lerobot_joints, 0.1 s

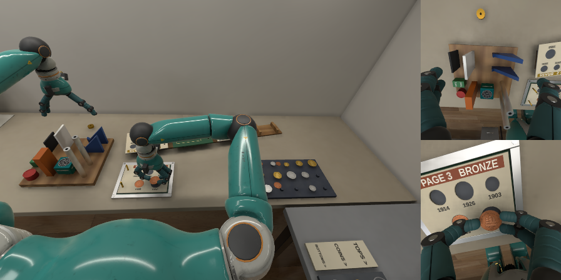R joints 122 40 -78 110 -83 88 17, 403 19 30, -1 -2 -100, -18 -98 2, 29, tips 0 -25 130, 12 21 131, -12 21 131. L joints 133 72 -87 63 -74 103 -69, 608 350 190, 0 0 -100, 0 -100 0, 126, tips 0 88 137, 12 -87 138, -12 -87 138. Torso joints 354. Base. Camera -30 -130 651, 72 -8 -68, -6 -100 6
{"right_j1.pos": 122.5, "right_j2.pos": 39.6, "right_j3.pos": -77.9, "right_j4.pos": 110.1, "right_j5.pos": -82.6, "right_j6.pos": 87.5, "right_j7.pos": 17.2, "right_grip.pos": 23, "right_thumb_x.pos": 0.0, "right_thumb_y.pos": -25.2, "right_thumb_z.pos": 129.7, "right_index_x.pos": 11.5, "right_index_y.pos": 21.4, "right_index_z.pos": 130.6, "right_middle_x.pos": -11.5, "right_middle_y.pos": 21.0, "right_middle_z.pos": 130.7, "left_j1.pos": 133.1, "left_j2.pos": 72.2, "left_j3.pos": -87.0, "left_j4.pos": 63.2, "left_j5.pos": -74.3, "left_j6.pos": 102.8, "left_j7.pos": -69.2, "left_grip.pos": 100, "left_thumb_x.pos": 0.0, "left_thumb_y.pos": 88.5, "left_thumb_z.pos": 137.4, "left_index_x.pos": 11.5, "left_index_y.pos": -86.8, "left_index_z.pos": 138.4, "left_middle_x.pos": -11.5, "left_middle_y.pos": -86.8, "left_middle_z.pos": 138.3, "t1.pos": 354.2, "forward.pos": 0.0, "left.pos": 0.0, "turn_left.pos": 0.0}

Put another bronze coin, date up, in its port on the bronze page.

{"right_j1.pos": 121.8, "right_j2.pos": 39.7, "right_j3.pos": -78.4, "right_j4.pos": 110.6, "right_j5.pos": -83.5, "right_j6.pos": 86.8, "right_j7.pos": 17.5, "right_grip.pos": 11, "right_thumb_x.pos": 0.0, "right_thumb_y.pos": -19.5, "right_thumb_z.pos": 127.4, "right_index_x.pos": 11.5, "right_index_y.pos": 18.1, "right_index_z.pos": 128.9, "right_middle_x.pos": -11.5, "right_middle_y.pos": 17.1, "right_middle_z.pos": 128.8, "left_j1.pos": 133.1, "left_j2.pos": 72.2, "left_j3.pos": -87.0, "left_j4.pos": 63.3, "left_j5.pos": -74.3, "left_j6.pos": 102.8, "left_j7.pos": -69.2, "left_grip.pos": 100, "left_thumb_x.pos": 0.0, "left_thumb_y.pos": 88.5, "left_thumb_z.pos": 136.7, "left_index_x.pos": 11.5, "left_index_y.pos": -87.6, "left_index_z.pos": 137.8, "left_middle_x.pos": -11.5, "left_middle_y.pos": -87.0, "left_middle_z.pos": 138.9, "t1.pos": 354.1, "forward.pos": 0.1, "left.pos": -0.1, "turn_left.pos": 0.0}
